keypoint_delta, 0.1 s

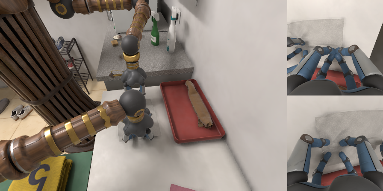R -51 579 313, -1 98 22, 68 -15 72, 49, tips 0 -36 174, 33 0 173, 0 32 173, -32 0 173. L -69 549 490, 1 97 -23, -74 16 65, 5, tips 0 14 176, 10 2 174, 1 -11 175, -12 -1 175. Base. Camera 1419, -4 74 68, 100 5 0

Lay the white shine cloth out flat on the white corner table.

R499502499511499510493502491t500505500i493500499m500493499r507500499 L500500500504499497496500503t500497498i496499498m500506496r507501496 B500500500
